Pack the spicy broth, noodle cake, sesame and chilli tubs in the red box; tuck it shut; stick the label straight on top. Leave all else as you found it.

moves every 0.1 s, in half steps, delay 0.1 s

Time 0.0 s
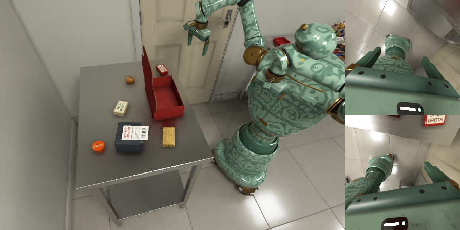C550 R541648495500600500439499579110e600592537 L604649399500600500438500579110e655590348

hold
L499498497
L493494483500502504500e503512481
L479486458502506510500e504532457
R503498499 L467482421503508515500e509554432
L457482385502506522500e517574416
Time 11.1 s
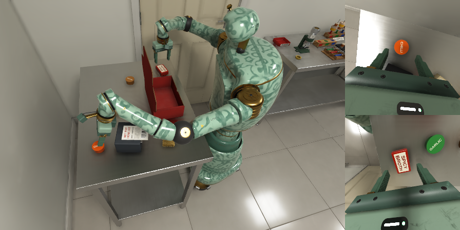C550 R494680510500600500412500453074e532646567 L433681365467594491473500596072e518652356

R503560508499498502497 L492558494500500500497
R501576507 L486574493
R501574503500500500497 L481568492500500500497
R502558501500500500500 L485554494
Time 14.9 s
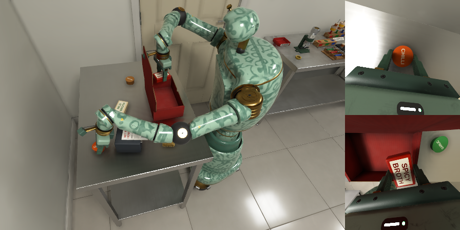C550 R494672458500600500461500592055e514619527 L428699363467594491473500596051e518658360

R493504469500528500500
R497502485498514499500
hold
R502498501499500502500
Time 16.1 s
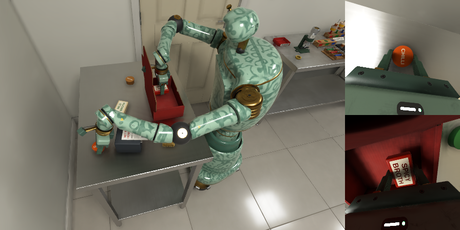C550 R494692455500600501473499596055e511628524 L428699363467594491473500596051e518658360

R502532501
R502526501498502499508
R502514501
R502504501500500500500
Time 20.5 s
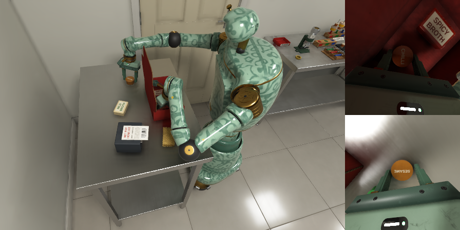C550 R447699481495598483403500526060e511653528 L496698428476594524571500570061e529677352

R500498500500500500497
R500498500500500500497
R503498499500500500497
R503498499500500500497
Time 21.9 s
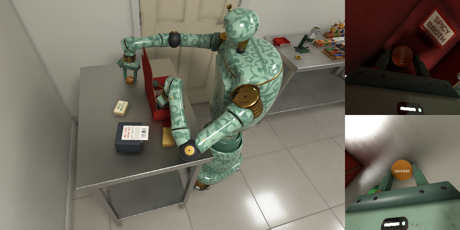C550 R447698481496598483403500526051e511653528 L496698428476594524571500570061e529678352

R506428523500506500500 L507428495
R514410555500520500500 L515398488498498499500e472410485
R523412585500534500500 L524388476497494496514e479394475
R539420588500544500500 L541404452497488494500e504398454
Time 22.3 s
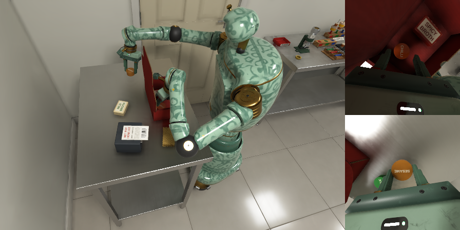C550 R449684489494599484406500535051e512647533 L498682426476594524570500571061e525666350

R561428568500548500500 L553430421493484492500e534410432
R586442521500546500500 L545464393493484492500e563448415
R605452476499540497500 L526486373493484492500e584478409
R611468443499532497500 L502506368496486491500e594502416
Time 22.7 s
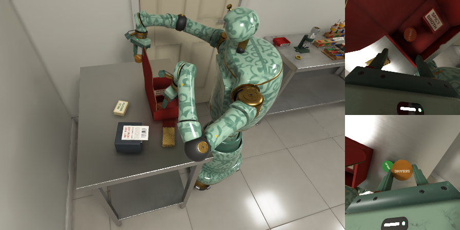C550 R463670499487598487423499563051e520638551 L507670408478596518562500578075e531649337

R612474425499528497500 L484516367495486493500e594512429
R608482415499524497500 L472524372493486492500e579514449
R605486408499522497500 L466528380493484492500e564512464
R600492401499524497500 L467528395492484494500
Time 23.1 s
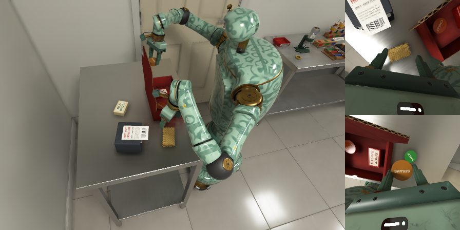C550 R485665483485598489436499577051e523629553 L503673382482598513554499584075e549650323

R592498395499524497500 L473524414494488495500
R582508387499524497500 L484516449
R570518381499524497500e469466391
R556528376499524497500e472476377 L499502497497498501500
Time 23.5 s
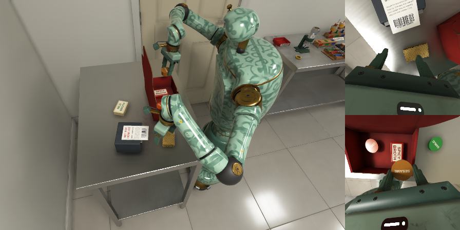C550 R502666461484598492451499587051e519618540 L498677367485598509548499588075e557652319

R544540378498524499500e477490372
R529562398497524501500
R519582422497524501500
R507588456498518499500
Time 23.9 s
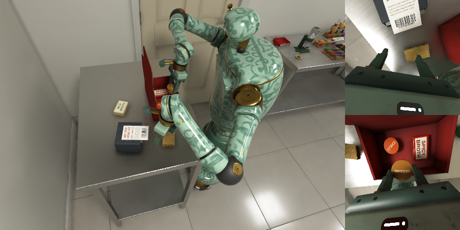C550 R510678437483598496469499595051e513618511 L498677367485598508547500588075e557651319

R498578483498510499500
R497560496
R499546497
R501532498
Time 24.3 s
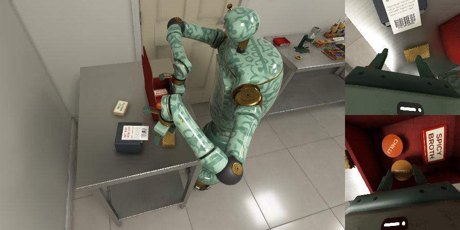C550 R509692435483599496474499596051e511626507 L498677367485598508547500588075e557651319

R501526498
R500520500 L502498501
R500518500498500499510e496520500
R502510501e496516503
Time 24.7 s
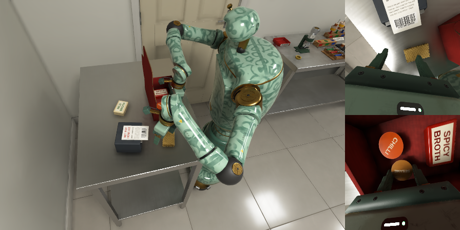C550 R509696434483599496474500596051e510628507 L498677367485598508547500588075e557651319

hold
hold
hold
hold
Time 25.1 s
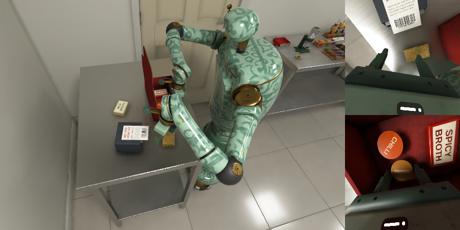C550 R509697435484599495474500596061e510630508 L498677367485598508547500588075e556652319

R500500500
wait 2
R502460501
R505420503
R507388508501498503500
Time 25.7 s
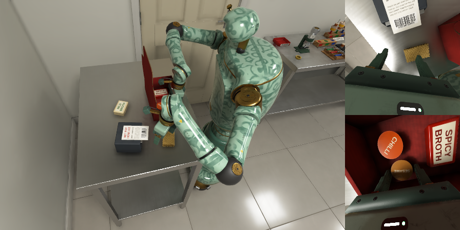C550 R509695435484599495474500596061e510629508 L498677367485598508547500588075e556652319

R502380522502496501469e525426526
R480398555500490500500e519452562
R457426590500486500500e515482596
R440454613500486500500e514510616
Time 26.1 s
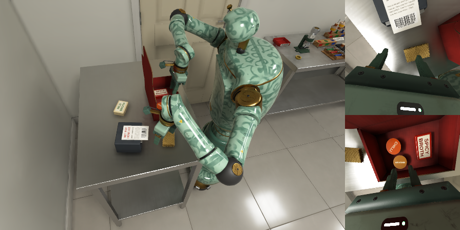C550 R508672439483598495470500595030e514614515 L498677367485598508547500588075e556652319

R437472620501486498500e516526615
R437488620503486499500e522534609
R439496617502484501500e525538594
R447502605502484501500e525540581
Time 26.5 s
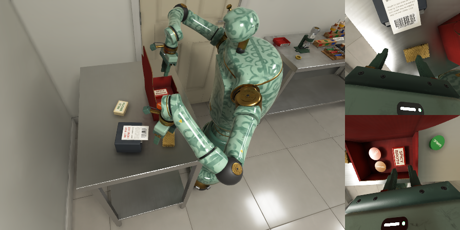C550 R496665463484598492460501592030e518618538 L498677367485598508548500588075e556652319

R458502584502486501500
R476502550502490501500
hold
R499502502
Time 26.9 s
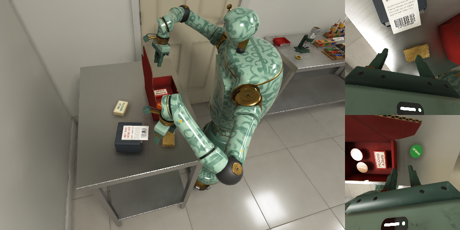C550 R487665481485598491451500587030e522625551 L498677368485598508547500588075e557652319

hold
hold
hold
R502496501 L500496500
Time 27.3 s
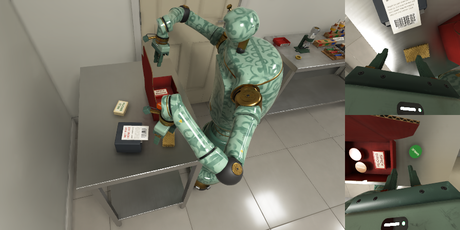C550 R487666481485598491451500587030e522625551 L498677367485598508547500588075e556652319

R502486501e505480498 L502488501e504484500
R502476501e513462498 L502476501e508466497
R504462500e515450497 L504462500e512452499
R504456500e516448495 L504456500e511448501
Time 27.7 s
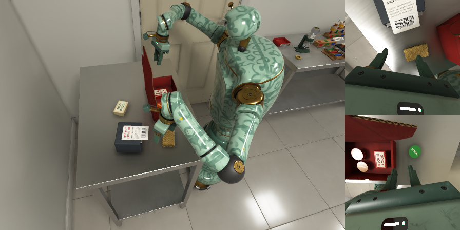C550 R487662481485598492451500587030e524621551 L498674367485598508547500588075e557648319

R502446501e517438493 L500446500e510442503
R502442501e517438493 L502442501e507440504
R501442498e515440492 L502442501e507442504
R501450498e513446493 L502448501e508446502
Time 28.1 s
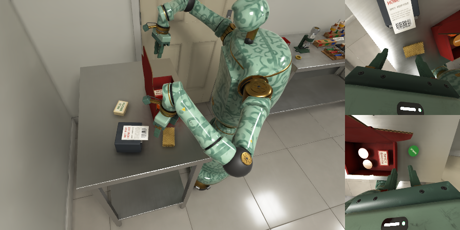C550 R488650481484598491451500587030e527609550 L498662367485598508547500588075e559636320

R500456500e512452495 L500454500e508450502
R502458501e511454497 L500458500e508454502
R502456501e511454497 L500456500e508454502
R500454500e512452495 L500454500e508452502
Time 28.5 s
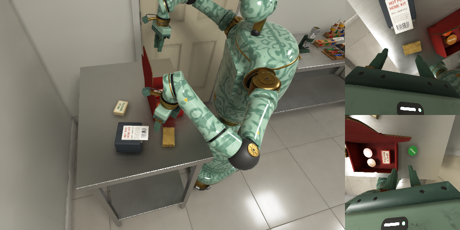C550 R488641481485598491451500587030e530598549 L498653367485598508547500588075e560625320

R500458500e509456496 L502458501e506456501
R500462500e509460496 L502462501e506460501
R500468500e506464497 L500466500e506464501
R502462501e506460497 L500460500e505458503
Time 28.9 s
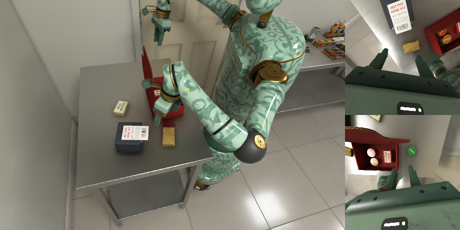C550 R487633481485598491451500587030e532589548 L498644367485598508548500588075e561616321

R502454501e507454495 L500454500e505452503
R502454501e507454495 L502454501e505452503
R500456500e507454495 L500456500e505452503
R498456499e507454495 L500458500e505452503
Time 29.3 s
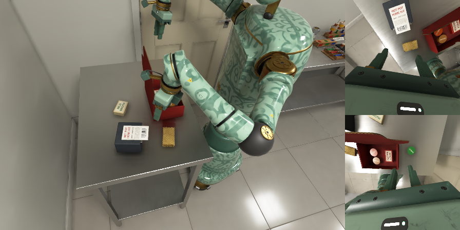C550 R488624481485598491451500587030e533580547 L498635367485598508547500588075e561606322

R500458500e505456494 L500458500e505454503
R500464500e505460496 L500464500e506456501
R500474500e504466497 L500472500e506460501
R500486500e501478498 L500484500e504474500
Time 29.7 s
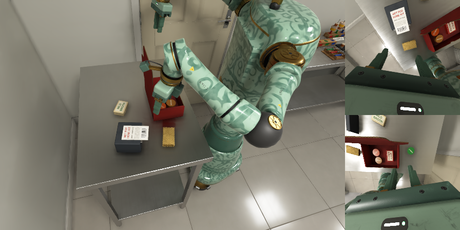C550 R487616481485598491451500587030e535570546 L498627367485598508548500588075e562596322

hold
hold
hold
hold
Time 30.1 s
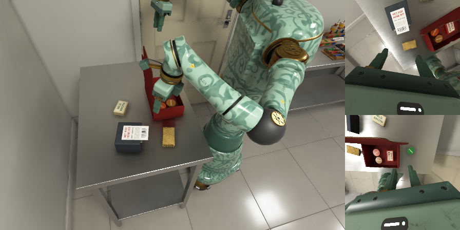C550 R487615481485598491451500587030e535568546 L498627367485599508547500588075e563593322

hold
B499499503
B496493514
B490484531
B485474548
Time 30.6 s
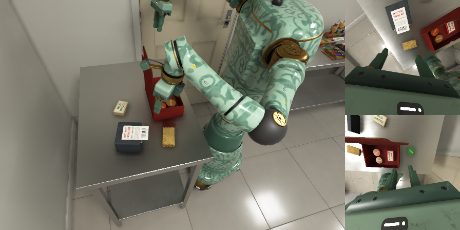C550 R487615480485598491450500586030e534568546 L499627366485599508546500589075e565593323

R508496506500500500500 B482468560
B481465565
B481466564
B483470558
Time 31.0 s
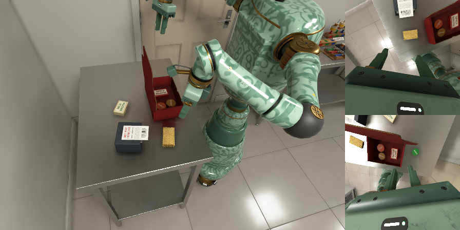C550 R491615473486598489436500577030e526568545 L522626363483598505531500595075e593593330

B487477545
B491486528
hold
R497500496
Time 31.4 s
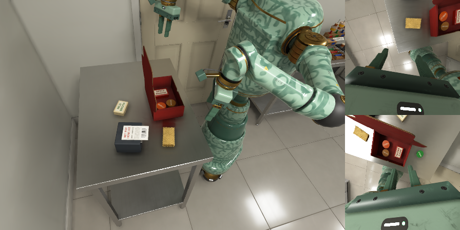C550 R495615467488598487427500568030e520568543 L540626362483598503518501598075e615593339

hold
hold
hold
R486512509497484501500 L487522511500518500500
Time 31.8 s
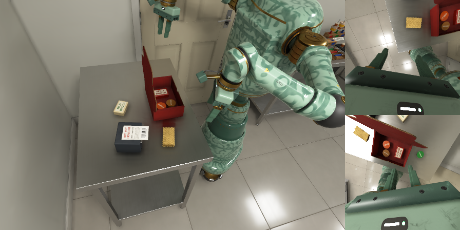C550 R494615466488599487426500568030e520568543 L539626361483598503518500598075e615593339

R468530513495466502500 L468550517500538500500
R454544519493454501500 L451572524502552501500
R449546523492448503500 L446582530502560501500
R450546526492446503500 L444588534501566503500
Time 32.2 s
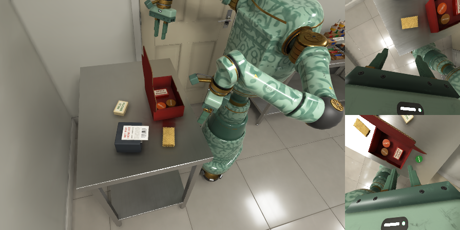C550 R489620469491598482414501551030e518575546 L534635365484598507540500592075e610598340

R452544522494446503500 L447586533501566503500
R453544521494446503500 L446584530501564503500
R453544521492448503500 L447586528501564503500
R454544523492450503500 L447584528501562503500
